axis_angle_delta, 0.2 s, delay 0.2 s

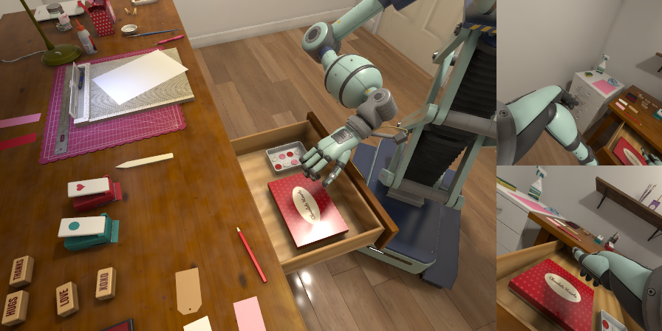R 506 -331 98, 28 -13 -95, 75 -59 30, 0, tips 64 95 80, 23 75 102, 5 78 108, -13 72 103. L 473 89 389, 16 -74 -65, -95 -29 10, 96, tips 15 12 123, 21 -106 124, 4 -106 125, -13 -107 122. Camera 962 -291 687, -55 -30 -78, -45 89 -3

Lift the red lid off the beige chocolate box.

right position: 7.1 -4.0 -3.6; rotation: 0.44 0.78 -0.44 13.8; thumb: 0.1 0.1 -0.1; index: 0.0 0.0 0.0; middle: 0.0 0.0 0.0; ring: 0.0 0.0 0.0
left position: 0.0 0.0 0.0
